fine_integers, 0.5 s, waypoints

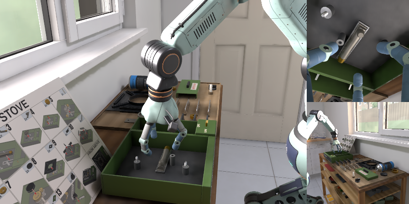R 436 292 86, 8 -15 -99, 100 5 7, 71, tips 0 -44 146, 37 21 147, -37 22 147. Base. Camera 267 1000 497, 23 -90 -37, -97 -24 -3
43592,29151,8630,20658,21515,-815,7089,0,-4421,14640,3730,2124,14685,-3739,2166,14680,0,0,0

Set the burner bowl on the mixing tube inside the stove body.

50742,12051,11080,21603,21904,-358,7604,0,-4601,14630,3987,2254,14663,-4012,2302,14662,-19,7,1
